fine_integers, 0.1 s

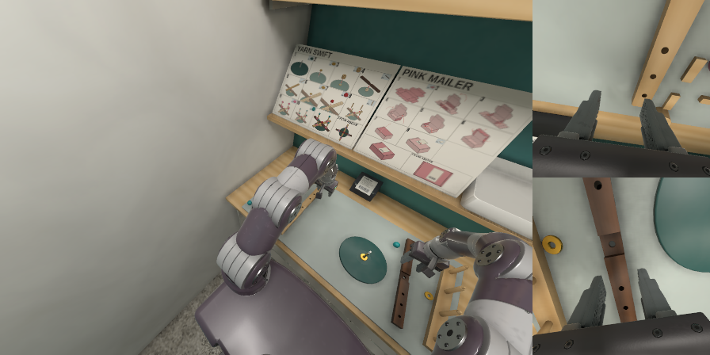R 545 -211 62, 0 0 -100, -16 99 0, 44. L 609 224 77, 33 0 -94, -3 100 -1, 54. Base. Camera 1 54 810, 47 46 -75, 70 -72 0
54472,-21076,6171,-2458,31295,18,4405,60931,22407,7661,-365,28039,-16,5358,0,0,0

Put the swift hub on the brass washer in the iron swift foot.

54476,-21082,6163,-2458,31305,13,4405,63470,27428,6466,-1710,27264,362,5358,-14,-11,1
